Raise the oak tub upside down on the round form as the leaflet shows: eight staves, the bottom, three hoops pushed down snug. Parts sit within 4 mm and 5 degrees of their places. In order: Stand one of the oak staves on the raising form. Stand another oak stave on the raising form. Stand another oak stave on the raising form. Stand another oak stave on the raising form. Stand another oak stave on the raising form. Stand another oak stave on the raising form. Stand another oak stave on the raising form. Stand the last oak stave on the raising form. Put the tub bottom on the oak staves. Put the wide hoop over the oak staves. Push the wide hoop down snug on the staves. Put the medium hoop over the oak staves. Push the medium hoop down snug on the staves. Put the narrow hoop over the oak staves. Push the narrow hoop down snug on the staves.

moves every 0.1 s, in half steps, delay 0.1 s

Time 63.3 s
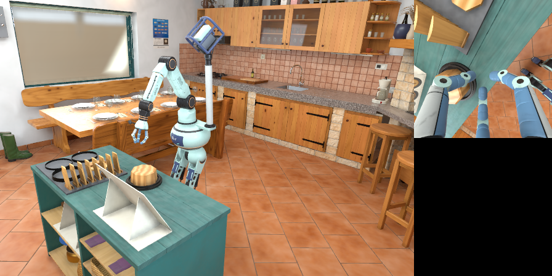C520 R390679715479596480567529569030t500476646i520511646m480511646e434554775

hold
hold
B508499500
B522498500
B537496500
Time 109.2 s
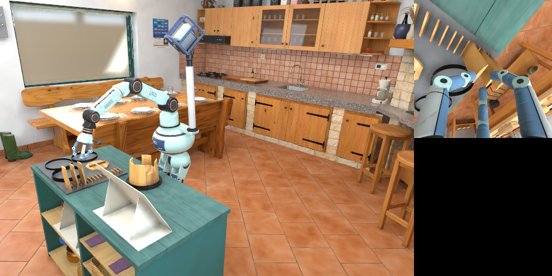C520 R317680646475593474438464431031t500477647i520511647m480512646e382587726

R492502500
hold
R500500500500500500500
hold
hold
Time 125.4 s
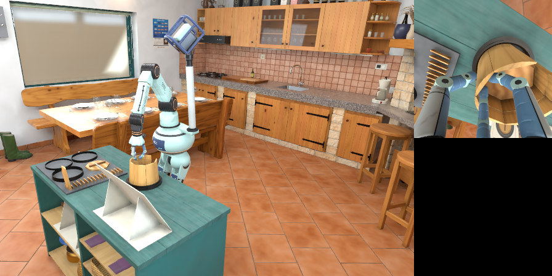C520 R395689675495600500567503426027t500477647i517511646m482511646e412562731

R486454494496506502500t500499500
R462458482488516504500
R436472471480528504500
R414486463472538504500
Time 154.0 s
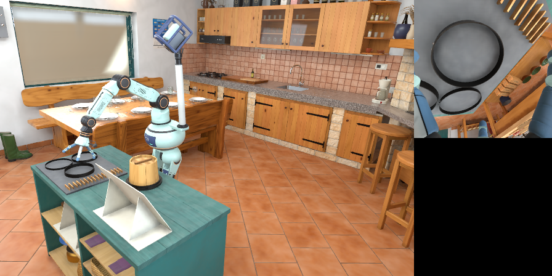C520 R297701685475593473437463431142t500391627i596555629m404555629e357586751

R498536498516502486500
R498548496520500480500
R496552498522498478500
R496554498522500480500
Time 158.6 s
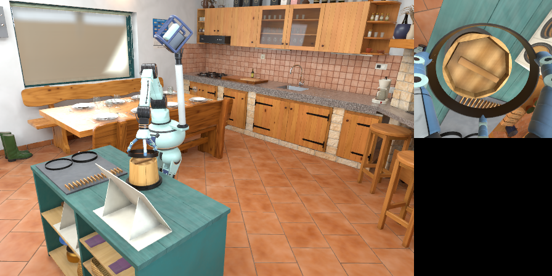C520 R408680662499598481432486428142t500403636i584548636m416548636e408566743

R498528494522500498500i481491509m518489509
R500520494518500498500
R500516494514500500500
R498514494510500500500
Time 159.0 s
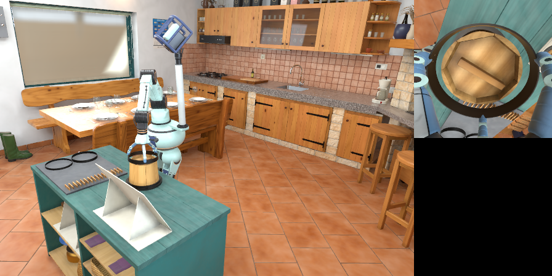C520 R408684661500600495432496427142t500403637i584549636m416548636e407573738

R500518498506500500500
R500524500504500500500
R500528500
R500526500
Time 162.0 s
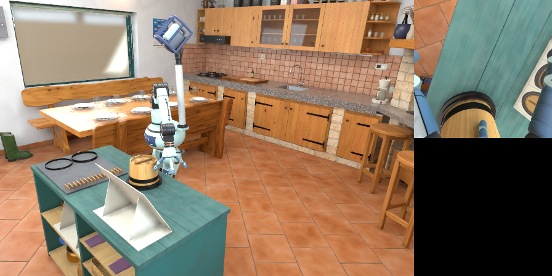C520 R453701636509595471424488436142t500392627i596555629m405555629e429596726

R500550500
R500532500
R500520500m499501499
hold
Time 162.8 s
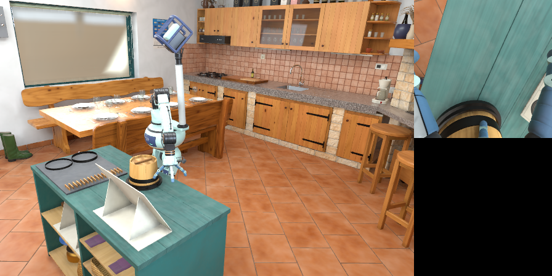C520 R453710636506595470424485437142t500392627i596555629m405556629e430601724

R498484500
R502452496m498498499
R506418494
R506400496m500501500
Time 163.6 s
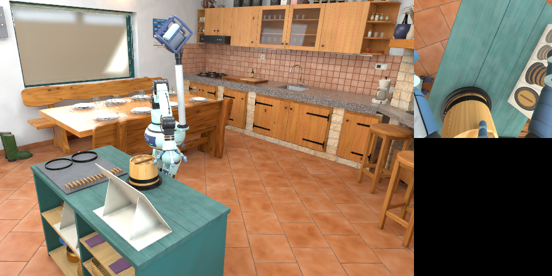C520 R453684637509595470424486436142t500392627i596555629m404555629e428585731

R413488571508492514500
R403500579510490516500
R399502581512490516500
R399504579512490516500
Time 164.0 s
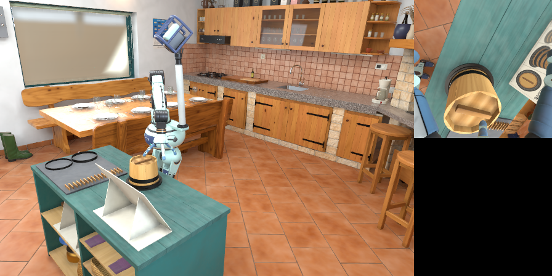C520 R432680653500597476432482429142t500392627i596555629m404555629e418570740

R401504579512490516500
R399504581512490518500
R401504581512490518500
R401504581512490516500
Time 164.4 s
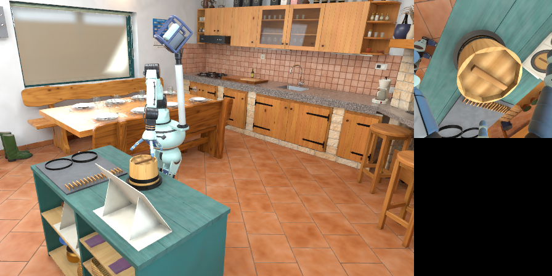C520 R410681671489598483440480423142t500392627i596555629m404555629e410562748

R399504581512490516500
R401504579512492516500
R399504581514492516500
R409512573514492514500
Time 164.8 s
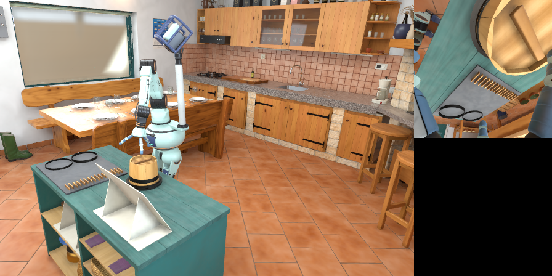C520 R388682689479597490448480417142t500392627i596555629m404555629e402556755

R425526559512492512500
R452550537508494510500
R482574514
R502582498502500502500
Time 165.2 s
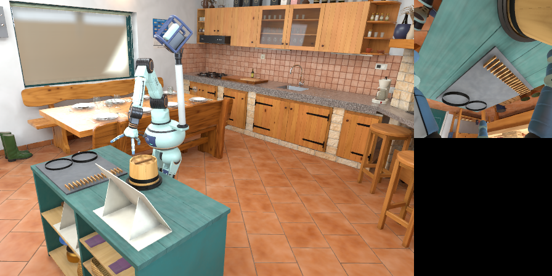C520 R374690700473596495454482413142t500392627i596555629m404555629e397560751

R508582494
R506576496
R502564498
R500548500
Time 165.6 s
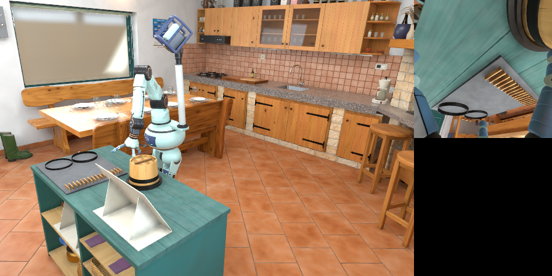C520 R375705699472596496453483413142t500392627i595555629m404555629e397569743

R500532500
R498518500
R500510500i501499499
hold
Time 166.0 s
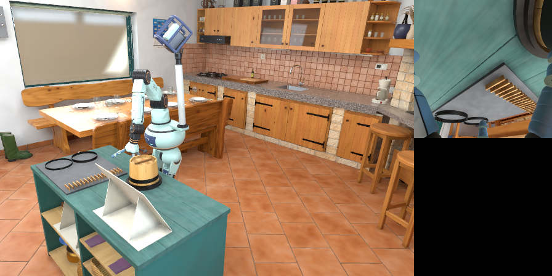C520 R374713699473596495453482413142t500392627i596557628m404555629e395574739

hold
hold
R498486502i501498500
R496466502
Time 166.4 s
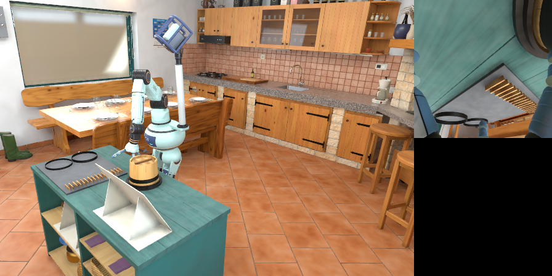C520 R375713699473596494453482413142t500392627i595556629m404555629e395573740

R496434506
R492410510i500501500
R484402514500500500500
R472406516498500498500i500501500
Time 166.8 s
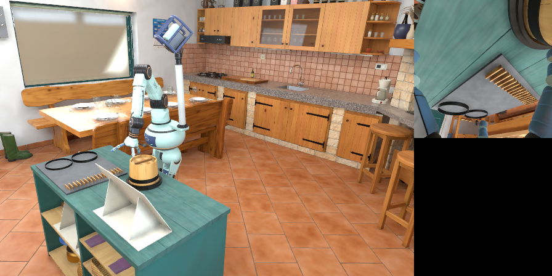C520 R373697701472596495454482413142t500392627i596555629m404555629e396561751

R446434527492498496500
R422462537486498494500
R401482547482498492500
R391496551480498490500
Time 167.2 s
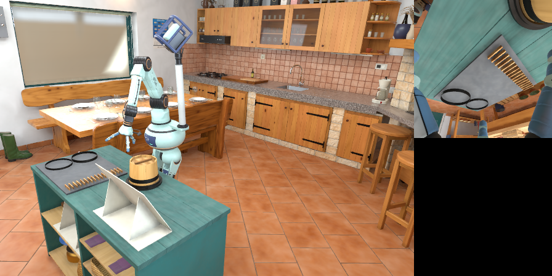C520 R360684707476596487454477414142t500392627i596555629m404555629e389553765

R391510551484500494500
R393516547488500498500
R395528547494500502500
R391538549500500506500
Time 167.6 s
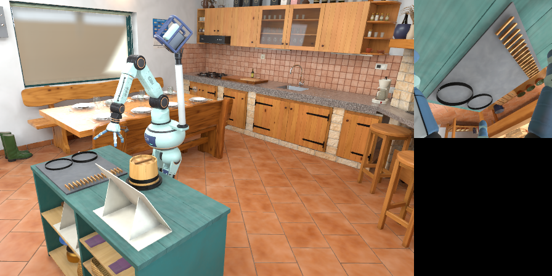C520 R336686718481595476453469417142t500392627i596555629m404555629e376555770

R391544549504502508500
R389548551506502508500
R391548551506502508500
R393544551506502510500
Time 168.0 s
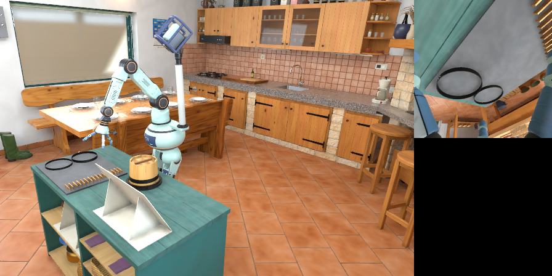C520 R312696729476595479453470417142t500392627i596555629m404555629e361564770

R393540549506502510500
R399532547504502508500
R418524539504502506500
R444516525
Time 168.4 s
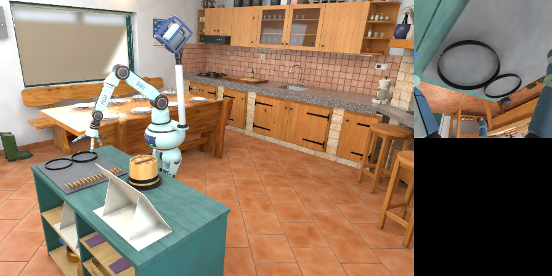C520 R289704739470594483454470417142t500392627i596555629m404555629e349573773

R470508514502500504500
hold
hold
hold
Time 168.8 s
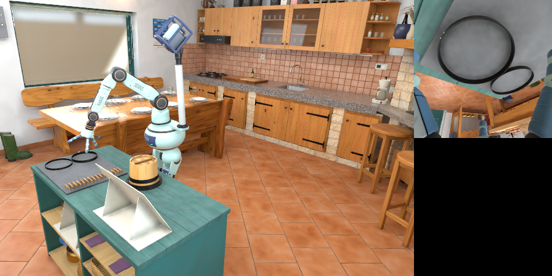C520 R283705742468594484454470416142t500392627i596555629m404555629e347575774

hold
R500508498502500496500
R498518498504500490500
R498528498508500482500
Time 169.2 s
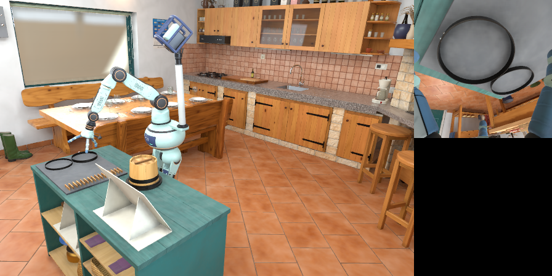C520 R283706742470594485453472416142t500392627i596555629m404555629e346577774

R498538500512500476500
R496542498514500474500
R496542498512500474500
R498542498510500478500
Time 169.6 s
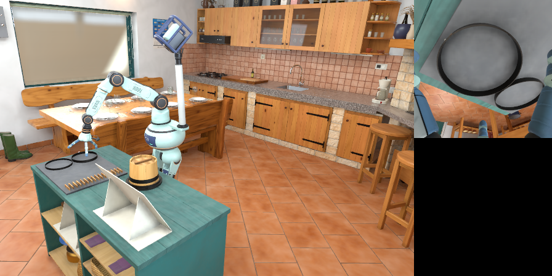C520 R283715742487599494450488414142t500392627i596555629m404555629e340588771

R500538500508500484500t500507506i494496504m506497504
R500528500506500490500t500513510i488493508m512493508
R500518498502500494500t500512510
R500510498t500511509i490494508m509494507
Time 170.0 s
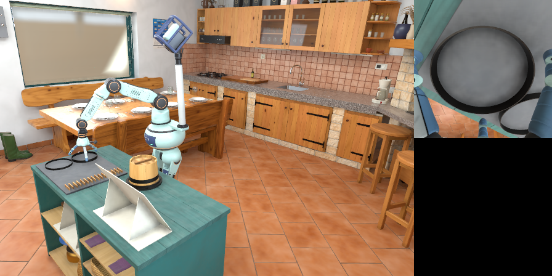C520 R283722742499600499449499414142t500400634i588551634m412551634e337596769

Rt500510507i489494508m510494508
R500500500500500500500t500497498i493496506m502499502
Rt500504502i494497503m506497503
Rt500510504i487492506m514492506
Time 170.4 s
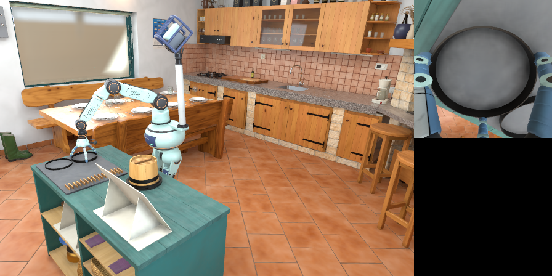C520 R283723742499600499449499414142t500403638i583548639m416548638e336596769

Rt500517507i481489508m520489509
hold
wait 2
R500492500
R502478498
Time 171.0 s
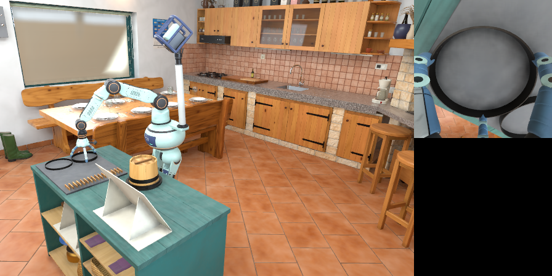C520 R283722742500600499449499414142t500406638i582547638m418548638e337596769

R514458490498500502500
R534444478496500502500
R556438465494500502500
R577438453490500504500
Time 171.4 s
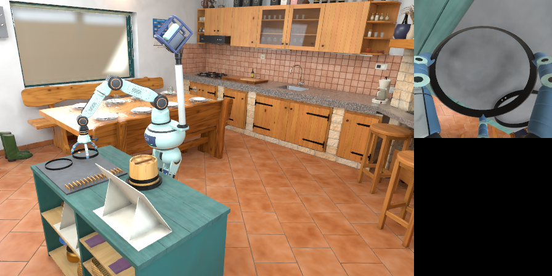C520 R288713738498600497449496414142t500406638i582547638m418548638e340589769

R587442447490500506500
R591442445490500504500
R593442443488500504500
R593442443488500504500
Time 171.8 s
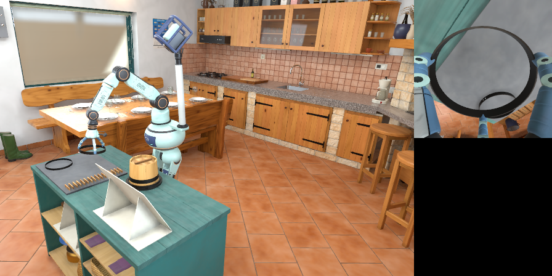C520 R310698724493599488449486415142t500406638i582547638m418548638e358569766

R593446443488500504500
R593452441488500504500
R595454439488498504500
R595458441488498504500
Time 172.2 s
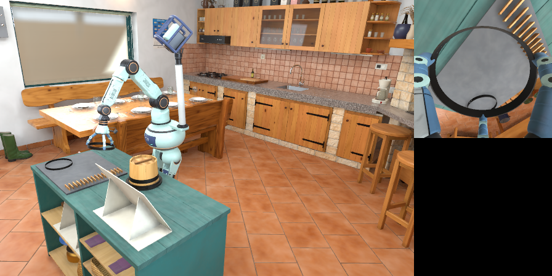C520 R331687711489597479450476417142t500406638i582547638m418548638e373559766

R595460441488500504500
R595464439490500502500
R599470437492500500500
R599480437496498498500
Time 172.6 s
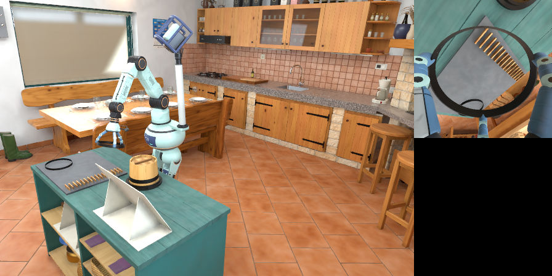C520 R352679697486595471451468419142t500406638i582547638m418548638e386553765

R599490435498498496500
R601498433500498492500
R605500431502498492500
R601500435502498492500
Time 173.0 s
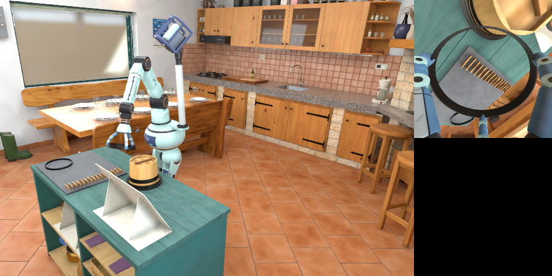C520 R375678683490595472450471418142t500406638i582547638m418548638e395555759

R603498433502498492500
R599498435502500492500
R599500437500500492500t500515507i483489508m518488509
R589500443500498494500
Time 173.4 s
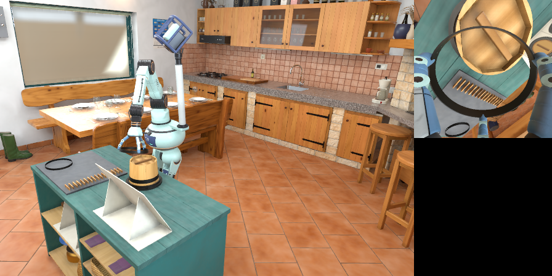C520 R397678668495596473449475418142t500406638i582547638m418547638e403560750

R569498457500498494500
R544498471
R520498486
R504500498
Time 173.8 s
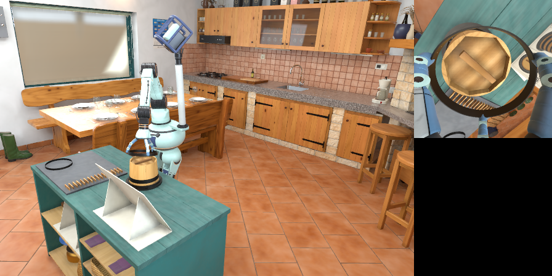C520 R408678661498596473449476417142t500406639i582547638m418547638e407563746

hold
hold
R498512498512500498500
R498524496522500498500
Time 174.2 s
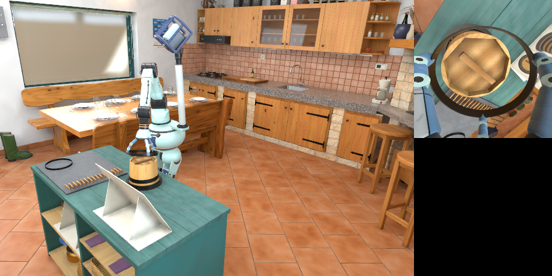C520 R408679662498597477449479417142t500406639i582547638m418547638e408565745

R498530494524500498500
R500526494522500498500
R500520494518500498500
R500516494514500498500
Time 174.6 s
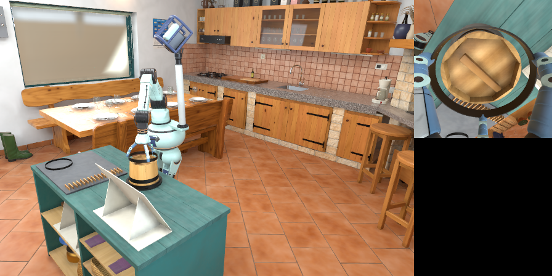C520 R408685661500600493449494414142t500406639i582547638m418547638e407574737

R500516496510500500500
R500518498506500500500
R500520500504500500500i484489508
R498524500
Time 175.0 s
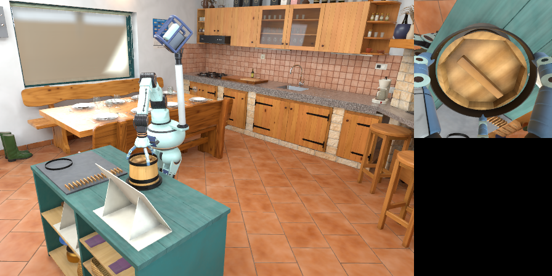C520 R408689660500600499449499414142t500406639i582547638m418547638e408579734

R500522500
R500522500
R500518500
R500512500
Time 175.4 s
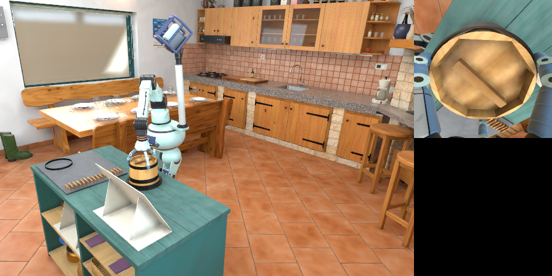C520 R408694660500600499449499414142t500406639i582547638m418547638e407582732

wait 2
R500500500
hold
Rt500512505i488492506m513492506
Rt500504502i496497503m504497503
Rt500499499i501500499m499500499
Rt500497498i503501498m497501498
Rt500496497i503502497m497502497
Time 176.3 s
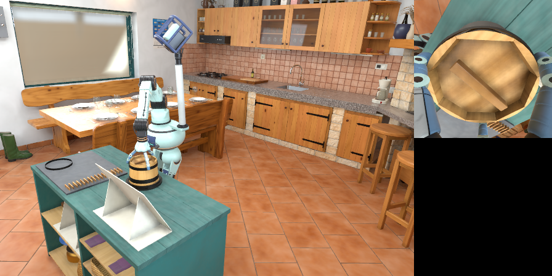C520 R408695660500600499449499414142t500404638i584548637m417548637e407582732

Rt500496497m497502498
R500502500i502502498
Rt500498499i502501499m498501499
R500498500t500494495i506504496m494504496
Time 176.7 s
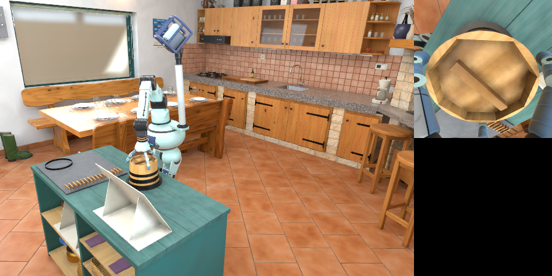C520 R408695660500600499449499414142t500400635i586550635m414550635e407582732

R500488500t500491493i509505494m491505494
R502476500t500492493
R506460498
R516450490496502498500m499501499
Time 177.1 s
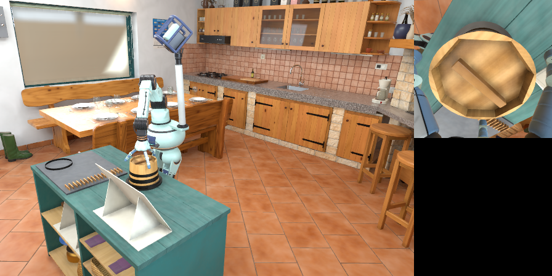C520 R408692660500600499449499414142t500392628i594554630m405554630e408581732

R540458478492508496500
R566468465488514496500
R589482455486516494500
R599490449484518492500
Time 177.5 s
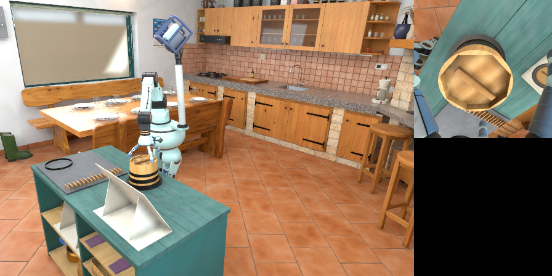C520 R419683654502600492442495418142t500391627i595555629m405555629e414578734

R601492445482520492500
R601492445482520492500
R597498449482518490500
R589504455482516490500
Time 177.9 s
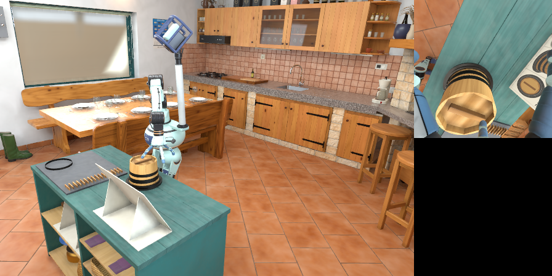C520 R442681642506598479430489429142t500391627i595555629m405555629e424583732

R562522469486512492500
R530542486490508494500
R508558498
R494562506
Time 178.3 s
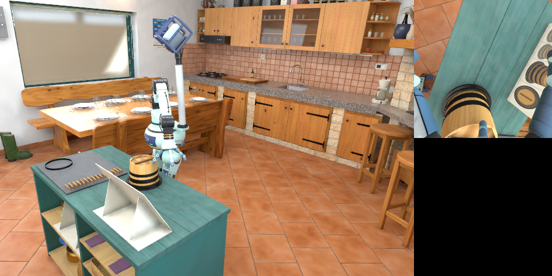C520 R453687636509595470424487436142t500391627i595555629m405555629e428588729

R494560506
R498550500
R500538500
R500524500
